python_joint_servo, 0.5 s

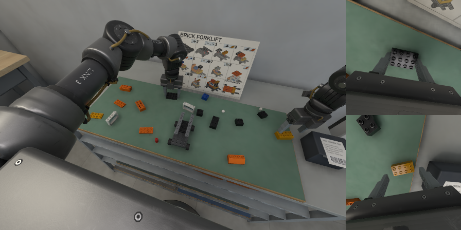R joints 104 34 -124 82 -66 15 -62, 590 -346 75, 0 0 -100, 34 -94 0, 78. L joints 95 9 -127 50 -63 26 -35, 669 221 32, 0 0 -100, 16 -99 0, 63. Torso joints 774. Base. Head 19 52. Camera 122 25 583, 59 20 -78, 33 -94 0
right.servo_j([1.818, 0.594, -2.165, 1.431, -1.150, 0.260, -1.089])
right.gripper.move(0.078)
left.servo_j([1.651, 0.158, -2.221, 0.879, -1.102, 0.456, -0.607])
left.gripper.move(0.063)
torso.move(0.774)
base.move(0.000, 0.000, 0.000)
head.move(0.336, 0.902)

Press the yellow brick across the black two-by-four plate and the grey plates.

right.servo_j([1.819, 0.595, -2.164, 1.433, -1.150, 0.260, -1.088])
left.servo_j([1.756, 0.248, -2.120, 1.173, -1.167, 0.355, -0.487])
left.gripper.move(0.053)
